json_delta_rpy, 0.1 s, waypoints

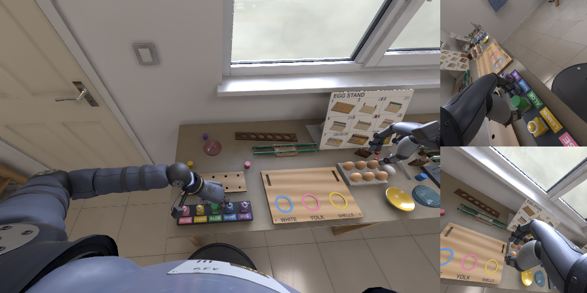R 439 -380 1142, 0 0 -100, 100 0 0, 29, tips 15 25 124, 23 69 125, 6 69 125, -10 40 66, -22 39 59. L 315 65 875, -1 0 -100, -5 100 0, 33, tips 15 -23 125, 23 -71 125, 6 -71 126, -10 -40 66, -22 -40 59. Base. Head 9 53. Camera 124 12 1504, 60 9 -79, 15 -99 0

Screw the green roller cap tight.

{"right": {"position": {"x": -0.3, "y": 0.1, "z": 0.9}, "thumb": {"thumb_x": -0.1, "thumb_y": 0.1, "thumb_z": 0.0}, "index": {"index_x": 0.1, "index_y": -0.2, "index_z": -0.2}, "middle": {"middle_x": -0.1, "middle_y": -0.9, "middle_z": -0.1}, "ring": {"ring_x": 0.0, "ring_y": 0.1, "ring_z": -0.4}, "little": {"little_x": 0.2, "little_y": 0.0, "little_z": 0.0}}, "left": {"position": {"x": 0.3, "y": -2.0, "z": 0.0}, "rotation": {"roll": 0.0, "pitch": -0.5, "yaw": 35.8}, "grip": 0.35, "thumb": {"thumb_x": 0.0, "thumb_y": 0.3, "thumb_z": 0.0}, "index": {"index_x": 0.0, "index_y": -0.1, "index_z": 0.1}, "middle": {"middle_x": 0.0, "middle_y": -0.1, "middle_z": 0.0}, "ring": {"ring_x": 0.0, "ring_y": -0.1, "ring_z": -0.3}, "little": {"little_x": 1.0, "little_y": 1.1, "little_z": 0.7}}, "head": {"pan": -0.4, "tilt": -0.2}}
